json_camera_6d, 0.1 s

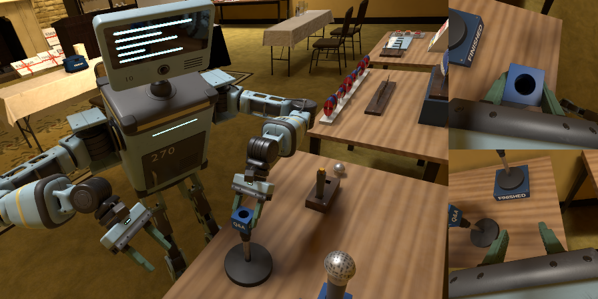R -156 249 673, 71 70 7, -44 52 -73, 55. L 57 201 824, -26 97 3, -82 -23 53, 54. Base. Camera 1600, -11 -84 -53
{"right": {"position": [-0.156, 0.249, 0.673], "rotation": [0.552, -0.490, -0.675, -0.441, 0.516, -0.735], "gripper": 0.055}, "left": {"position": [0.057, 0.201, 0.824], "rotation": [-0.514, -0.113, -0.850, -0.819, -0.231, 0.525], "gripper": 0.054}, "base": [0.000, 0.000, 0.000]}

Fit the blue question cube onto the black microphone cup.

{"right": {"position": [-0.157, 0.250, 0.673], "rotation": [0.552, -0.489, -0.675, -0.441, 0.516, -0.735], "gripper": 0.055}, "left": {"position": [0.056, 0.204, 0.826], "rotation": [-0.510, -0.118, -0.852, -0.821, -0.229, 0.523], "gripper": 0.049}, "base": [0.000, 0.000, 0.000]}
